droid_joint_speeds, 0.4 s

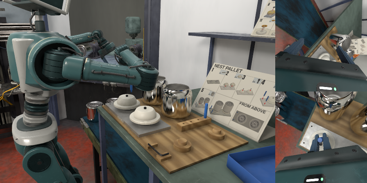R joints 77 20 -77 108 -120 82 47, 461 41 171, 39 30 -87, 62 -78 0, 13. L joints 77 77 -65 111 -89 71 72, 485 326 232, 45 -27 -85, 50 -71 49, 110. Torso joints 458. Base. Camera -56 -995 497, 45 84 -31, 88 -47 0

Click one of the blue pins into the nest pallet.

[-0.11, -0.41, -0.17, -0.34, -0.22, -0.13, 0.05, 1.00, 0.00, 0.00, 0.00, 0.00, 0.00, 0.00, 0.00, 0.00, 0.000, 0.000, 0.000, 0.000]
